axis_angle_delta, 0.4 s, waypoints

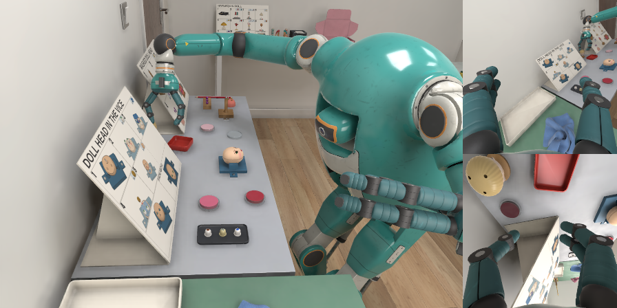R 529 -363 878, 13 35 -93, -91 40 3, 65, tips 0 -42 146, 12 40 147, -12 40 147. L 413 411 1118, 62 -78 -7, -73 -54 -41, 126, tips 0 75 145, 12 -74 147, -12 -74 147. Base. Camera 676 667 1346, -30 -81 -50, -94 33 3

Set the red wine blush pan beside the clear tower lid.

right position: 0.6 0.1 -0.2; rotation: -0.61 0.34 -0.71 29.5; gripper: 6.6; thumb: 0.0 -0.1 0.0; index: 0.0 0.0 0.0; middle: 0.0 0.0 0.0
left position: 0.0 0.0 0.0
base: 0.0 0.0 0.0
